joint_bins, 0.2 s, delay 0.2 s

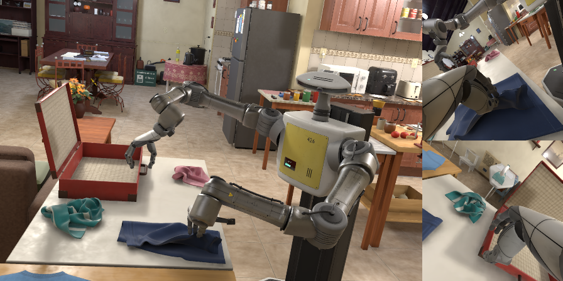R joints 81 77 -72 101 -115 78 -105, 650 -346 182, 0 0 -100, 88 -48 0, 52, tips 13 17 134, 25 85 135, 6 85 135, -11 85 131. L joints 63 37 -50 82 119 -78 -68, 615 31 72, -13 -25 -96, 43 86 -29, 0, tips 18 -45 132, 25 -59 135, 7 -59 134, -11 -55 132. Torso joints 629. Base. Camera 1338 996 762, -58 -76 -29, -81 57 11

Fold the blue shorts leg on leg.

128 128 128 128 128 128 128 127 128 128 128 128 128 128 128 128 128 128 128 128 122 128 135 117 136 123 118 1 128 128 128 128 128 128 128 128 128 128 128 128 128 128 128 128
